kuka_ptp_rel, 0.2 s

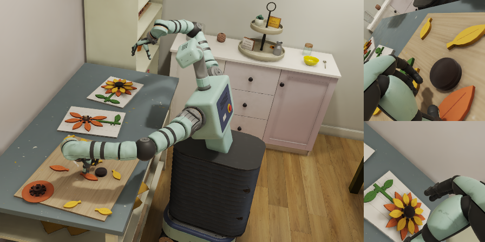R joints 146 68 -82 107 -118 108 -144, 516 -111 300, 0 0 -100, 100 0 0, 81, tips 13 -10 103, 18 89 104, 3 90 105. L joints 41 98 -28 65 -90 126 23, 442 544 34, 0 -2 -100, 13 99 -2, 25, tips 14 -13 91, 13 -65 92, 5 -37 62. Torso joints 101. Base. Camera -251 1630 1173, 23 -80 -56, -94 -34 10

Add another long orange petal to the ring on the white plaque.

L: PTP_REL {A1 -0.94, A2 0.08, A3 -0.59, A4 -4.26, A5 0.56, A6 0.03, A7 -1.37}
L: GRIP(25.2)
